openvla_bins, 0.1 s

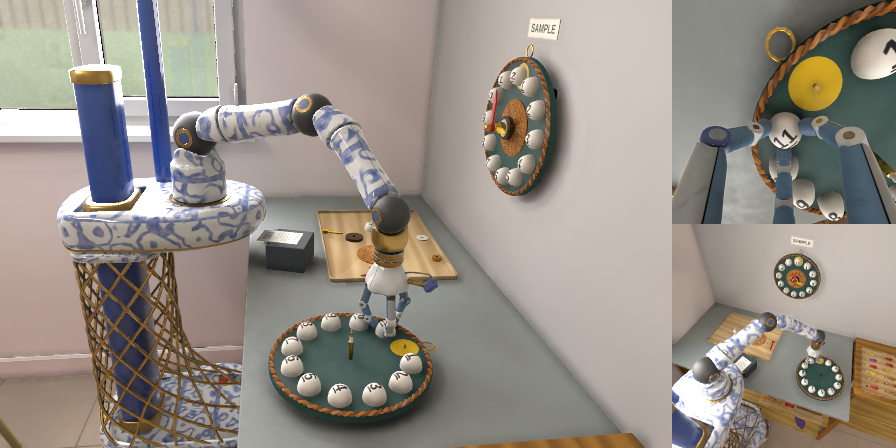R 104 214 1089, -1 93 38, -81 21 -55, 30, tips 0 -23 145, 22 13 145, -17 10 145. Base. Camera 660, 3 -92 -38

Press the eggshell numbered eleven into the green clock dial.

128 128 129 129 128 128 26 128 128 128 128 128 128 128 128 128 128 128 128
